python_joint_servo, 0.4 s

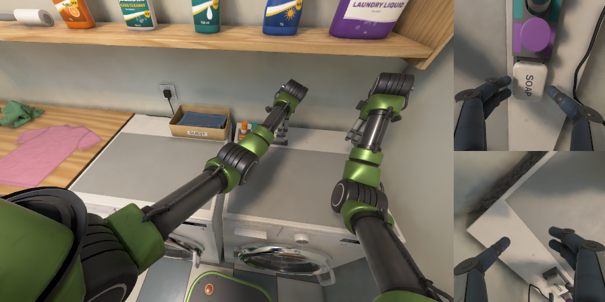R joints 8 58 77 -11 -96 -168, 748 -341 139, 0 0 -100, -90 43 0, 62, tips 0 -40 145, 12 39 146, -12 39 146. L joints -24 67 44 -18 -76 -149, 785 -58 67, -2 -3 -100, 99 13 -2, 57, tips 0 37 145, 12 -37 146, -12 -37 146. Torso joints 427. Base. Camera 113 20 583, 66 19 -73, 27 -96 0
right.servo_j([0.146, 1.007, 1.348, -0.193, -1.676, -2.931])
right.gripper.move(0.062)
right.move_thumb(0.000, -0.040, 0.145)
right.move_index(0.012, 0.039, 0.146)
right.move_middle(-0.012, 0.039, 0.146)
left.servo_j([-0.415, 1.169, 0.767, -0.319, -1.332, -2.605])
left.gripper.move(0.057)
left.move_thumb(0.000, 0.037, 0.145)
left.move_index(0.012, -0.037, 0.146)
left.move_middle(-0.012, -0.037, 0.146)
torso.move(0.427)
base.move(0.000, 0.000, 0.000)

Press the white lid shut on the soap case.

right.gripper.move(0.063)
left.servo_j([-0.428, 1.190, 0.735, -0.363, -1.336, -2.610])
left.gripper.move(0.030)
left.move_thumb(0.000, 0.016, 0.141)
left.move_index(0.012, -0.020, 0.144)
left.move_middle(-0.012, -0.020, 0.144)
base.move(0.000, 0.000, -0.001)
